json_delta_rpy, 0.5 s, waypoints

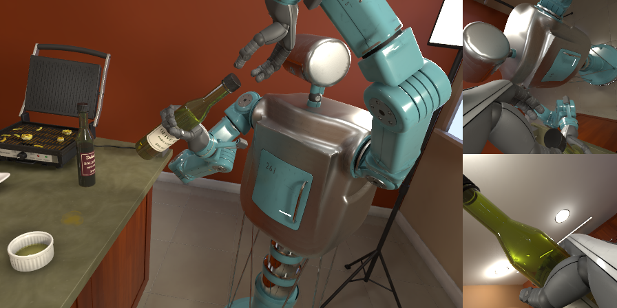R 499 -46 372, 87 46 19, 21 -69 69, 0, tips 20 27 125, 20 43 108, 4 36 103. L 383 52 505, 38 -42 -83, 92 20 33, 58, tips 15 -11 124, 21 -84 125, 4 -84 125. Camera 807 480 580, -63 -67 -39, -76 64 14

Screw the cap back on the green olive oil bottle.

{"right": {"position": {"x": 0.1, "y": 0.2, "z": 0.5}, "rotation": {"roll": -0.3, "pitch": 0.3, "yaw": 0.0}, "thumb": {"thumb_x": 1.4, "thumb_y": 23.2, "thumb_z": -4.5}, "index": {"index_x": 1.3, "index_y": -13.8, "index_z": -10.0}, "middle": {"middle_x": -1.1, "middle_y": -9.1, "middle_z": -15.8}}, "left": {"position": {"x": -1.1, "y": 0.3, "z": 16.4}, "rotation": {"roll": 9.7, "pitch": 26.0, "yaw": 30.3}, "grip": 0.60, "thumb": {"thumb_x": -0.6, "thumb_y": -0.7, "thumb_z": -0.3}, "index": {"index_x": 0.0, "index_y": 0.2, "index_z": 0.0}, "middle": {"middle_x": 0.0, "middle_y": 0.2, "middle_z": 0.0}}}
